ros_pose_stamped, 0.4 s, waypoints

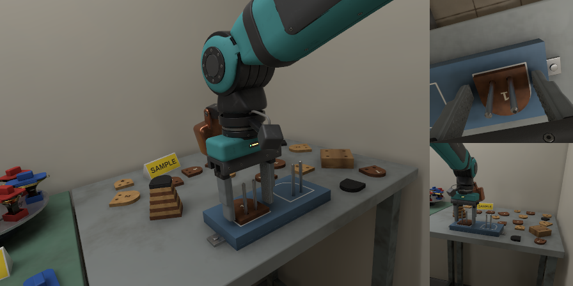R 472 257 43, 0 0 -100, -43 90 0, 70. Camera 93 328 263, 96 -7 -28, -10 -99 -11
pose: {position: {x: 0.4718, y: 0.2568, z: 0.0429}, orientation: {x: 0.219, y: -0.976, z: -0.001, w: 0.001}}
gripper: {position: 0.0698}

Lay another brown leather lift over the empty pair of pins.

pose: {position: {x: 0.5434, y: 0.2632, z: 0.0792}, orientation: {x: -0.022, y: -1.000, z: 0.000, w: -0.003}}
